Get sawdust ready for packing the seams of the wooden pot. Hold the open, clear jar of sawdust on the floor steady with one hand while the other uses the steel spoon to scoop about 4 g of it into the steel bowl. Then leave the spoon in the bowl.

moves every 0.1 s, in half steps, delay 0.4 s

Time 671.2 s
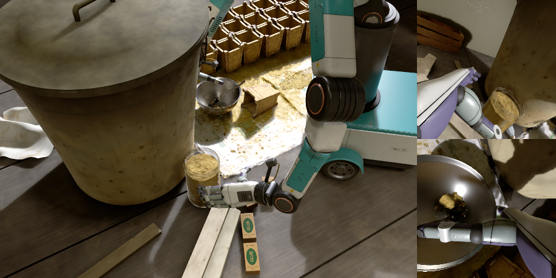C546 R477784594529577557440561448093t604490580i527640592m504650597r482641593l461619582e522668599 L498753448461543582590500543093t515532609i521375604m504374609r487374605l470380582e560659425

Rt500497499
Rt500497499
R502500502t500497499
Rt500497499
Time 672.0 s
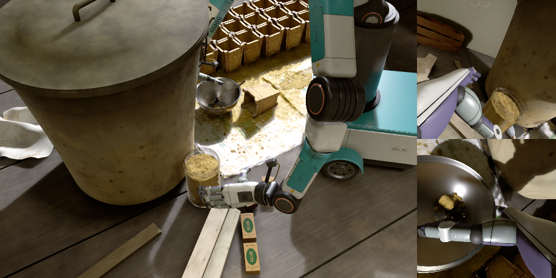C546 R476785594529577557440561448093t604492581i527640592m504650597r482641593l461619582e522668598 L498753447461543582590500543093t515532609i521375604m504374609r487374605l470380582e560659425

Rt500497498
hold
R502492502498504500500t500497499
R508482503494512500500t500496498
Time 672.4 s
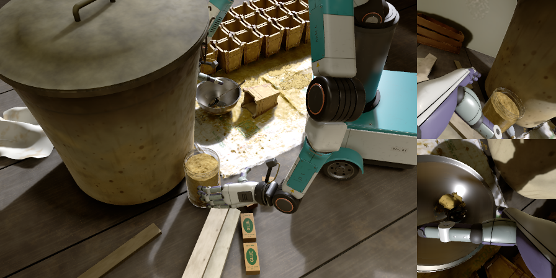C546 R476784594529577557440561448093t604492581i527640592m504650597r482641593l461619582e522668598 L498753447461543582590500543093t515532609i521375604m504374609r487374605l470380582e560659425

R515478507490520501500t500497499
R519480509488526503500t500497499
R519488509486530503500t500497499
R519498509484532501500t500497499
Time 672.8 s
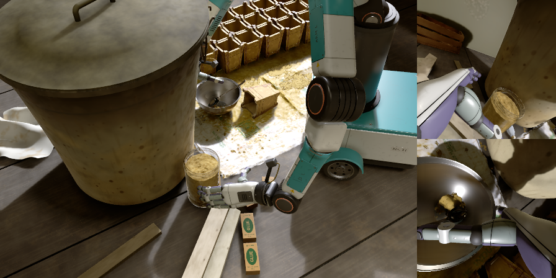C546 R477783594530578555439560449093t604490580i527640592m504650597r482641593l461619582e522667600 L498753447461543582590500543093t515532609i521375604m504374609r487374605l470380582e560659425

R521504511484532501500t500497499
R519504513484532503500t500497499
R521504513484532503500t500497498
R521506511486532501500t500497498
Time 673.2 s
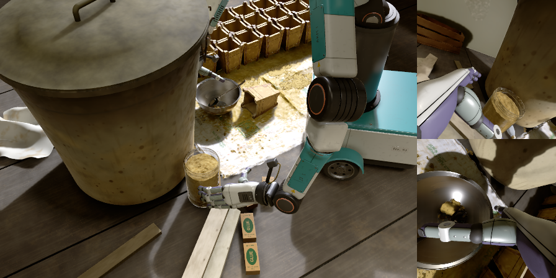C546 R481780595538583541428555457093t604492581i527640592m504650597r482641593l461619582e522663613 L499753447461542582590500544093t515532609i521375604m504374609r487374605l470380582e560659425

R519504509486530501500
R519504507486526503500t500497499e516500525
R512502505490518503500t500496498e511498519
R506502504494512500500t500497499
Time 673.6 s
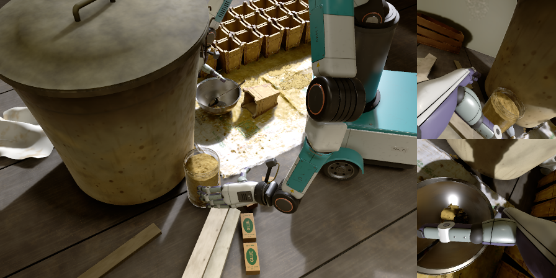C546 R486782597545587520418549470093t604489580i527640592m504650597r482641593l461619582e527664621 L498753447461542582590500543093t515532609i521375604m504374609r487374605l470380582e560659425

R504500500t500497499
R502500500500502500500
Rt500497499
hold
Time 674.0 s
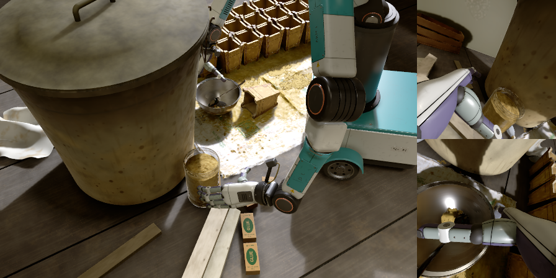C546 R489783598545589506413546480093t604490580i527640592m504650597r482641593l461619582e531664627 L498753447461543582590500543093t515532609i521375604m504374609r487374605l470380582e560659425

Rt500497499
R500498500t500497498
hold
R496506502502498500500
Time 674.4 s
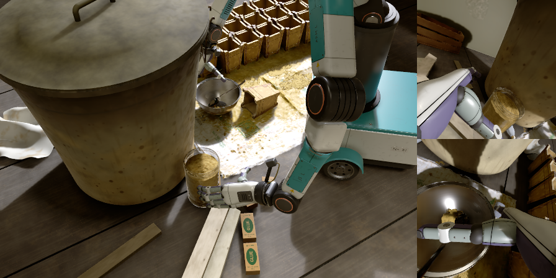C546 R489783598546589503413545482093t604491581i527640592m504650597r482641593l461619582e532665627 L498753448461543582590500543093t515532609i521375604m504374609r487374605l470380582e560659425

R494516502502496498500t500497499
R494518500502496498500t500497499
R496514502502496500500t500497499
R498510502t500497499
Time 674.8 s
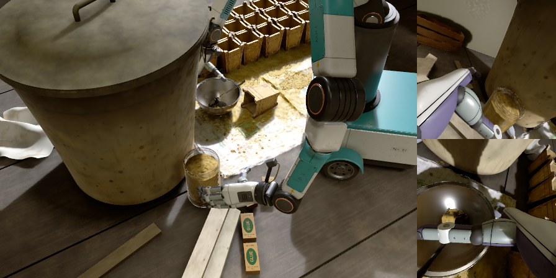C546 R489783598546589504413546482093t604488579i527640592m504650597r482641593l461619582e532665627 L498753447461543582590500543093t515532609i521375604m504374609r487374605l470380582e560659425

R500510502t500497499
hold
Rt500497498
Rt500497498
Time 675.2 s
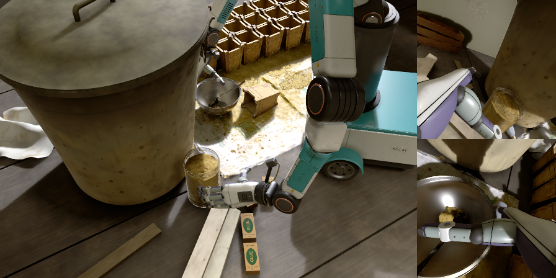C546 R488787598547588506414547480093t604492581i527640592m504650597r482641593l461619582e531667622 L498753447461543582590500543093t515532609i521375604m504374609r487374605l470380582e560659425

Rt500496498
R500500500t500496498
Rt500497499
Rt500497499
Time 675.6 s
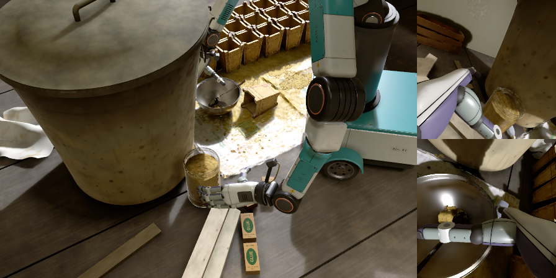C546 R488788598546588506414547480093t604489579i527640592m504650597r482641593l461619582e531668620 L498753447461543582590500543093t515532609i521375604m504374609r487374605l470380582e560659425

Rt500497499
Rt500497499
R500500500t500497499
Rt500497499
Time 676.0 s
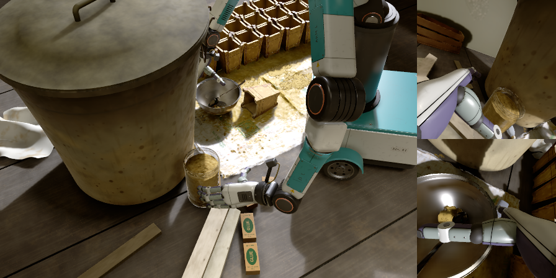C546 R488788598546588506414547480093t604491580i527640592m504650597r482641593l461619582e531668620 L498753447461543582590500543093t515532609i521375604m504374609r487374605l470380582e560659425

Rt500497499
R500500502t500497498m501500500
Rt500497498
hold
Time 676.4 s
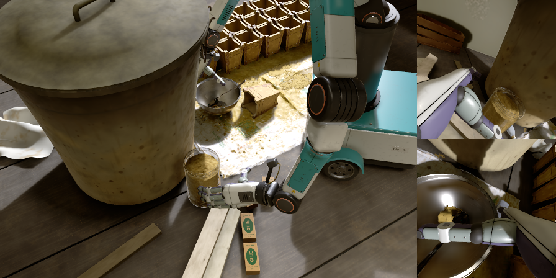C546 R488788598546588507414547480093t604490580i527640592m504650597r482641593l461619582e531668620 L499753447461543582590500544093t515532609i521375604m504374609r487374605l470380582e560659424

Rt500497498
Rt500496498
R500500498t499496498
R500502498m500500499
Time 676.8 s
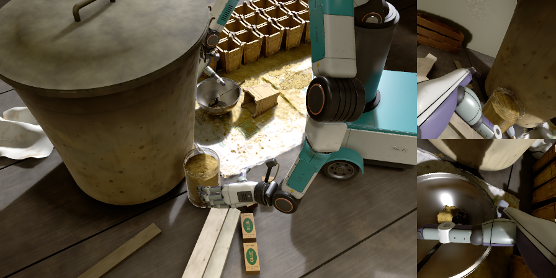C546 R488788599546588506414546480093t604489579i527640592m505650597r482641593l461619582e531669620 L498753447461543582590500543093t515532609i521375604m504374609r487374605l470380582e560659425

hold
Rt500497498
Rt501497497
Rt500498498m501500500
R500498500t500499500
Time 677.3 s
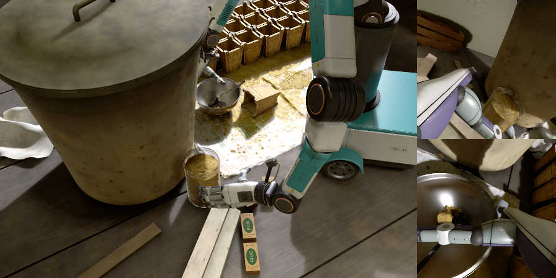C546 R488788598546589506414546480093t603485577i527640592m505651596r482641593l461619582e531669619 L498753447461543582590500543093t515532609i521375604m504374609r487374605l470380582e560659425

hold
hold
R500500500t499497499
Rt499497499m501500500
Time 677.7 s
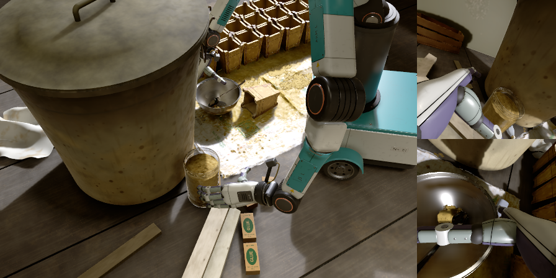C546 R488789599546589506414546480093t604483576i527640592m505651595r482641593l461619582e531669619 L498753448461543582590500543093t515532609i521375604m504374609r487374605l470380582e560659425

Rt499497499
Rt500498498
Rt500498498
Rt500498499m500500499
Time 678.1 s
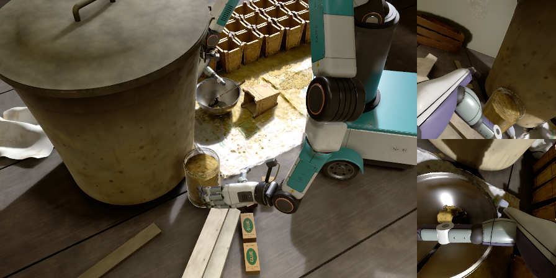C546 R488788599546588506414546480093t603486578i527640592m506651594r482641593l461619582e531669619 L498753447461543582590500543093t515532609i521375604m504374609r487374605l470380582e560659425

hold
hold
R502500500t500499499
Rt500499499
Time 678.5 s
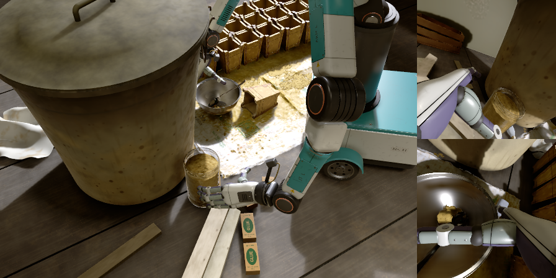C546 R488789599546588506414546480093t603483576i527640592m507652594r482641593l461619582e531669619 L498753447461543582590500543093t515532609i521375604m504374609r487374605l470380582e560659425

R500500500
Rt500499500m501500500
R500500500
hold
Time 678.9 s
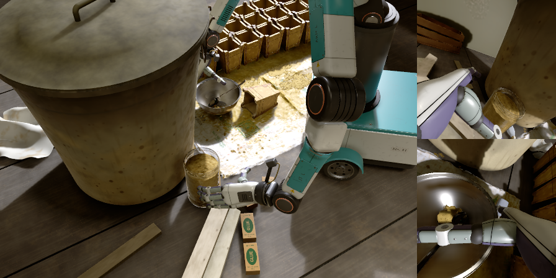C546 R488789598546588506414547480093t603484577i527640592m507652593r482641593l461619582e531669619 L498753447461543582590500543093t515532609i521375604m504374609r487374605l470380582e560659425

Rt500497499
Rm500500499
Rt500498498
Rt500497498
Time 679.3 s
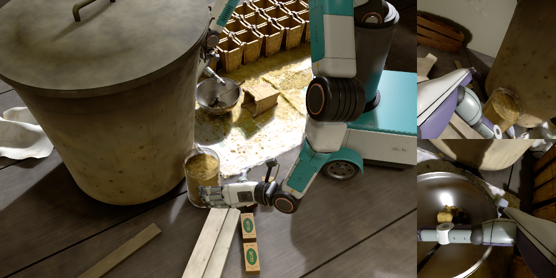C546 R488789599546588506414547480093t603487579i527640592m507652592r482641593l461619582e531669619 L498753447461543582590500543093t515532609i521375604m504374609r487374605l470380582e560659425

Rt500497498
Rt499496498
Rt499497499
Rt499497499
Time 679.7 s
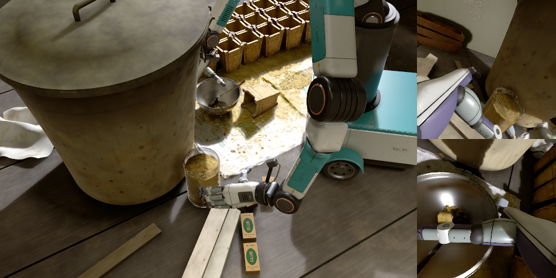C546 R488789598546588506414546480093t603487578i527640592m507652591r482641593l461619582e531669618 L499753447461543582590500544093t515532609i521375604m504374609r487374605l470380582e560659424

Rt500499499
Rt500499499
hold
R500500500
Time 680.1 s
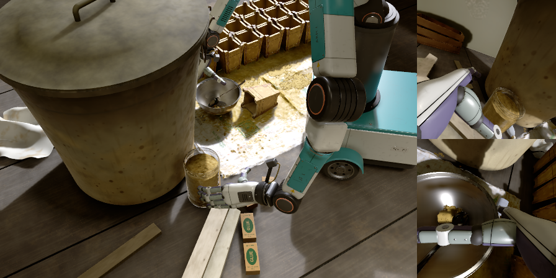C546 R488789598546588506414547480093t603483577i527640592m507652591r482641593l461619582e531669618 L498753447461543582590500543093t515532609i521375604m504374609r487374605l470380582e560659425

R500502500
hold
hold
R500500500
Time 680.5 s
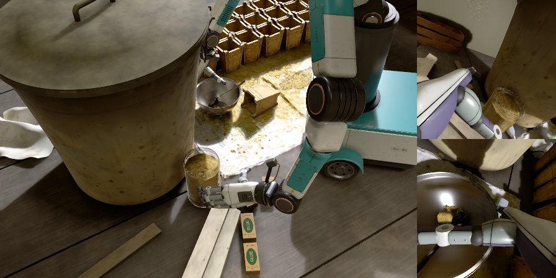C546 R488789598546588506414547480093t603482576i527640592m507652591r482641593l461619582e531669618 L498753447461543582590500543093t515532609i521375604m504374609r487374605l470380582e560659425

Rt500499500m501500500
hold
Rt500499500
Rt500499499m500500499
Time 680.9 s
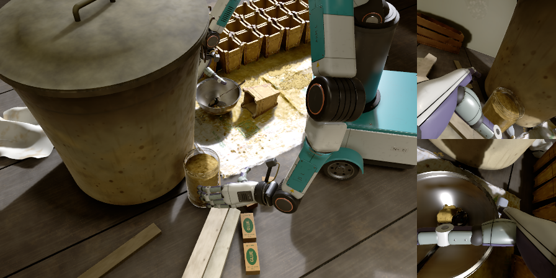C546 R488789599546588506414546480093t603482576i527640592m507653591r482641593l461619582e531669618 L498753448461543582590500543093t515532609i521375604m504374609r487374605l470380582e560659425

hold
R502498500
Rt500498499m501500500
hold
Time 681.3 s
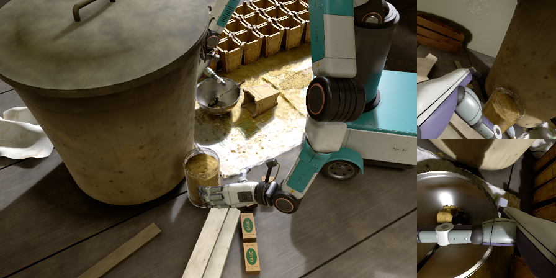C546 R488789599546589506414546480093t603486578i527640592m508653590r482641593l461619582e531670618 L498753447461543582590500543093t515532609i521375604m504374609r487374605l470380582e560659425

hold
Rt499497499
Rt499497499
Rt500497499
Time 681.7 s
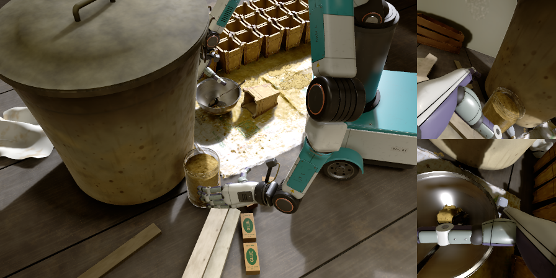C546 R488789599546588506414547480093t603485577i527640592m508653589r482641593l461619582e531669618 L498753447461543582590500543093t515532609i521375604m504374609r487374605l470380582e560659425

Rt500498498
Rt500498498
Rt500497499
Rt500497499
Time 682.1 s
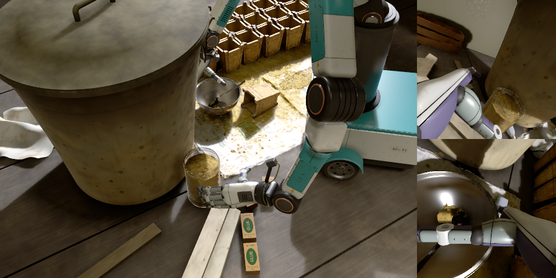C546 R488789599546588506414547480093t603485578i527640592m509653589r482641593l461619582e531669618 L498753447461543582590500543093t515532609i521375604m504374609r487374605l470380582e560659425

R500498500t500497499
R500500500t500497499
R500500502 Le492498499
Rt500497499
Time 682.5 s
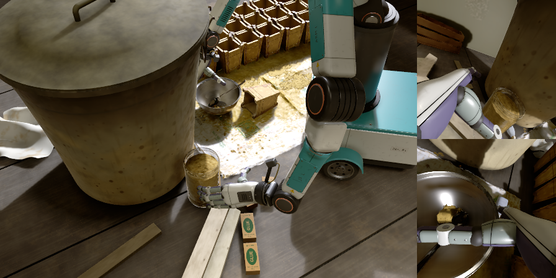C546 R488789598546588506414547480093t603486578i527640592m509653589r482641593l461619582e531669618 L498753447461543582590500544093t515532609i521375604m504374609r487374605l470380582e560659425

hold
hold
hold
Rt500497498
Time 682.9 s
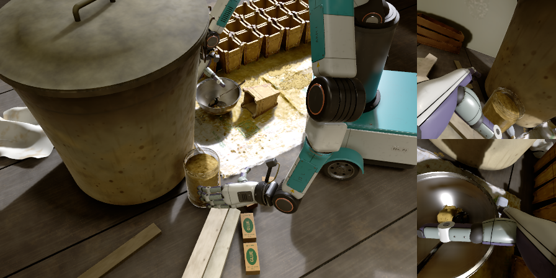C546 R488789598546588506414547480093t604490580i527640592m509653589r482641593l461619582e531669618 L498753447461543582590500543093t515532609i521375604m504374609r487374605l470380582e559659424

hold
Rt500497498
R500498498
Rt500497499
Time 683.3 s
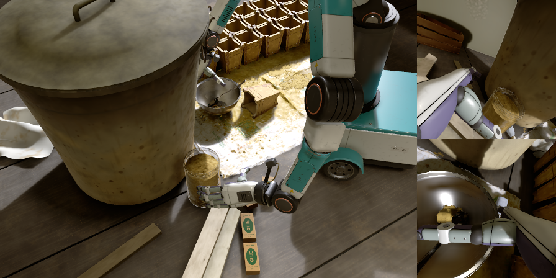C546 R488789599546588506414547480093t603488579i527640592m509653589r482641593l461619582e531669618 L498753447461543582590500543093t515532609i521375604m504374609r487374605l470380582e559658424

hold
R500498500t500497499
R498498498t500497499
Rt500497499
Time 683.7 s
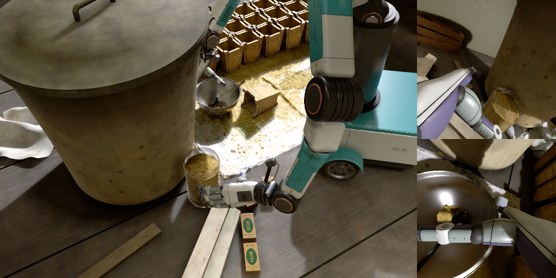C546 R488789599546588506414547480093t603486578i527640592m509653589r482641593l461619582e531669618 L498753448461543582590500543093t515532609i521375604m504374609r487374605l470380582e559658424

Rt500497499
Rt500497499
hold
R502500502t500497498
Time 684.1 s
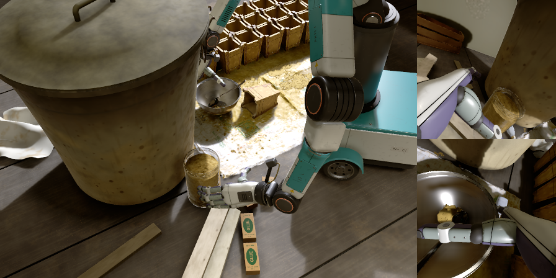C546 R488789599546588506414547480093t604491581i527640592m509653589r482641593l461619582e531669618 L498753447461543582590500543093t515532609i521375604m504374609r487374605l470380582e559658424

Rt500497498
Rt500497498
Rt500497498
Rt500497498
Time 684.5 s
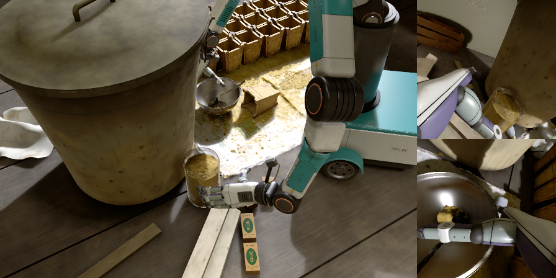C546 R488789598546588507414547480093t603489580i527640592m509653589r482641593l461619582e531669618 L498753447461543582590500544093t515532609i521375604m504374609r487374605l470380582e559658424

Rt499497499
Rt499497499
hold
Rt500499499
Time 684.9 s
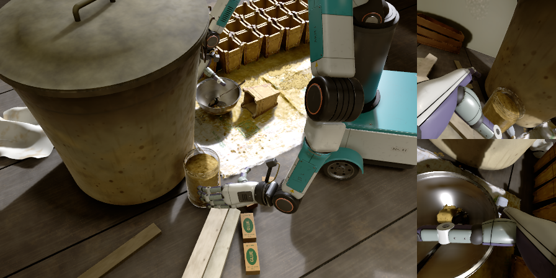C546 R488789599546588506414547480093t603486578i527640592m509653589r482641593l461619582e531669618 L498753447461543582590500543093t515532609i521375604m504374609r487374605l470380582e559658424

Rt500499499
hold
R500498500
hold
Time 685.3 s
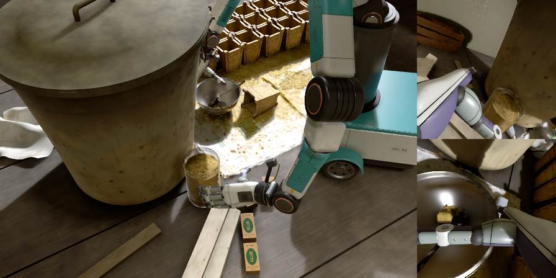C546 R488789599546588506414547480093t603483577i527640592m509653589r482641593l461619582e531669618 L498753447461543582590500543093t515532609i521375604m504374609r487374605l470380582e559658424

hold
R500498502
hold
hold
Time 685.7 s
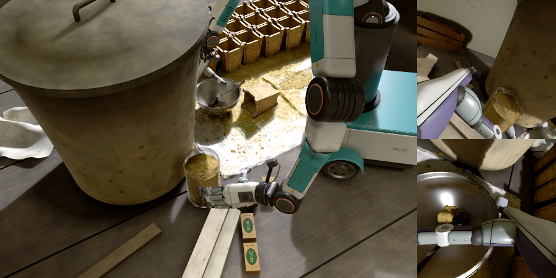C546 R488789598546588507414547480093t603482576i527640592m509653589r482641593l461619582e531669618 L499753447461543581590500544093t515532609i521375604m504374609r487374605l470380582e559658424

hold
hold
R500500498
hold
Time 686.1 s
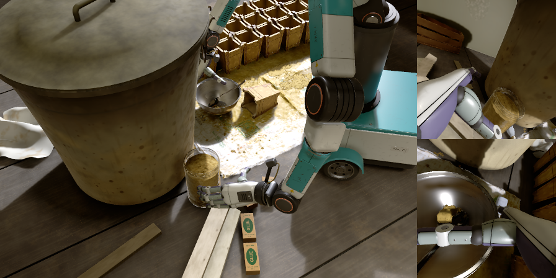C546 R488789599546588506414547480093t603482576i527640592m509653589r482641593l461619582e531669618 L498753447461543582590500543093t515532609i521375604m504374609r487374605l470380582e559659424

hold
hold
hold
hold
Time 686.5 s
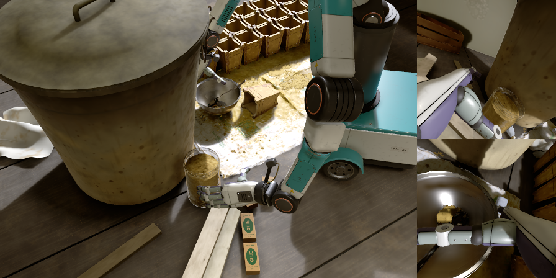C546 R488789599546588506414547480093t603482576i527640592m509653589r482641593l461619582e531669618 L498753447461543582590500543093t515532609i521375604m504374609r487374605l470380582e559658424

hold
hold
hold
hold
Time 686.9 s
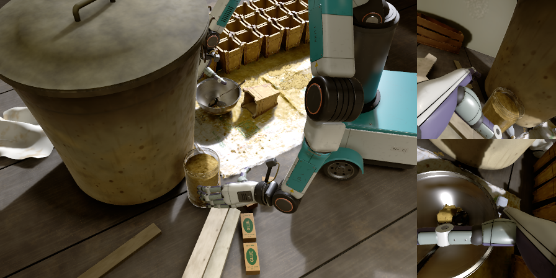C546 R488789599546588506414547480093t603482576i527640592m509653589r482641593l461619582e531670618 L498753448461543582590500543093t515532609i521375604m504374609r487374605l470380582e559658424

hold
hold
R500498500
hold
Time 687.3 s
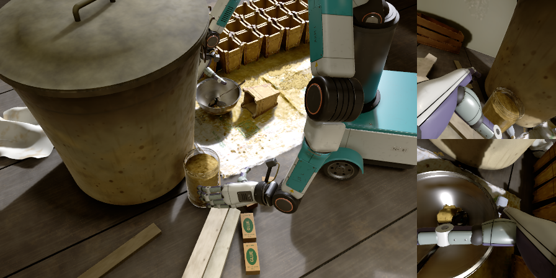C546 R488789599546588506414547480093t603482576i527640592m509653589r482641593l461619582e531670618 L498753447461543582590500543093t515532609i521375604m504374609r487374605l470380582e559658424

hold
hold
hold
hold
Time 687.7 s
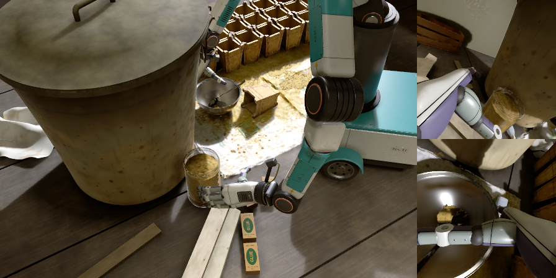C546 R488789599546588506414547480093t603482576i527640592m509653589r482641593l461619582e531669618 L498753447461543582590500543093t515532609i521375604m504374609r487374605l470380582e559658424

hold
hold
hold
hold
